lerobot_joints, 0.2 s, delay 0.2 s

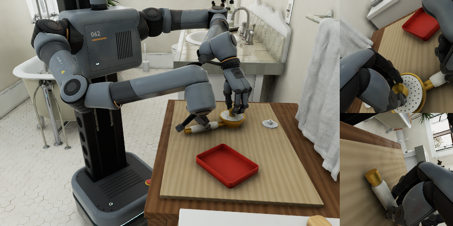R joints 61 18 -39 68 105 -95 -117, 548 87 34, 7 54 -84, -95 30 12, 14, tips 17 25 123, 24 57 125, 6 54 125, -14 43 56. L joints 62 78 -68 122 57 -55 54, 587 181 73, 0 0 -100, -96 26 0, 16, tips 16 -30 123, 25 -63 124, 6 -62 124, -13 -42 56. Torso joints 518. Camera 1071 -497 490, -68 56 -47, 64 77 -1
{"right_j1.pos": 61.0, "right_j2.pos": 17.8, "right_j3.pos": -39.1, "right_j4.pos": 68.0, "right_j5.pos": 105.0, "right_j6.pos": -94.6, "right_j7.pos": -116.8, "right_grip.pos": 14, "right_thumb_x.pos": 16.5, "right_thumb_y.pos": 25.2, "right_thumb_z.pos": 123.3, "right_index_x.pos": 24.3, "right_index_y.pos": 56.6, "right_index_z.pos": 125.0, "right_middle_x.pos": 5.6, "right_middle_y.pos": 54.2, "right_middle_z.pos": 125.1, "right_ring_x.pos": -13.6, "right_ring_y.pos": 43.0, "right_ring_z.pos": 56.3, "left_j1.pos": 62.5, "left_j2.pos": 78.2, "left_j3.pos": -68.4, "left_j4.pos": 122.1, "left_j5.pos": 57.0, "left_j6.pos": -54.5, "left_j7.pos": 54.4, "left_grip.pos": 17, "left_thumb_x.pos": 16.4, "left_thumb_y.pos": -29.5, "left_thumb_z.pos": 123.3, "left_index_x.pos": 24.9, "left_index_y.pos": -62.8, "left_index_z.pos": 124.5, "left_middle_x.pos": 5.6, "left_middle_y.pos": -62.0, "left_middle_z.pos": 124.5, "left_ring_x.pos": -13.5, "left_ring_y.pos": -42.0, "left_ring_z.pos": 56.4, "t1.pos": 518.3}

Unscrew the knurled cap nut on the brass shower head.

{"right_j1.pos": 61.5, "right_j2.pos": 18.1, "right_j3.pos": -38.8, "right_j4.pos": 68.5, "right_j5.pos": 105.2, "right_j6.pos": -95.1, "right_j7.pos": -115.9, "right_grip.pos": 0, "right_thumb_x.pos": 27.1, "right_thumb_y.pos": 80.3, "right_thumb_z.pos": 90.3, "right_index_x.pos": 21.4, "right_index_y.pos": 22.3, "right_index_z.pos": 104.5, "right_middle_x.pos": 5.6, "right_middle_y.pos": 25.3, "right_middle_z.pos": 103.7, "right_ring_x.pos": -13.5, "right_ring_y.pos": 43.1, "right_ring_z.pos": 56.3, "left_j1.pos": 67.1, "left_j2.pos": 66.9, "left_j3.pos": -70.4, "left_j4.pos": 120.7, "left_j5.pos": 47.7, "left_j6.pos": -87.5, "left_j7.pos": 99.2, "left_grip.pos": 2, "left_thumb_x.pos": 17.4, "left_thumb_y.pos": -34.7, "left_thumb_z.pos": 121.8, "left_index_x.pos": 24.4, "left_index_y.pos": -59.1, "left_index_z.pos": 123.4, "left_middle_x.pos": 5.6, "left_middle_y.pos": -58.7, "left_middle_z.pos": 123.4, "left_ring_x.pos": -13.3, "left_ring_y.pos": -41.7, "left_ring_z.pos": 57.1, "t1.pos": 509.4}
